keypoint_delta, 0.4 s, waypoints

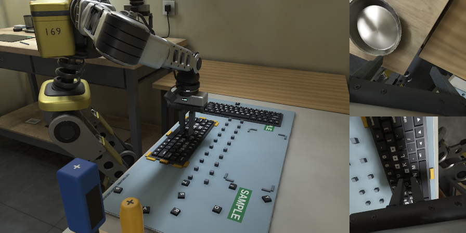R 35 412 780, -1 100 0, -92 0 39, 16. L -174 217 1403, 0 100 0, 98 0 -19, 110. Base. Camera 452, 0 43 90, 100 0 0

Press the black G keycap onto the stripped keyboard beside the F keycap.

R505504517497500501506500500 L500500500 B500500500
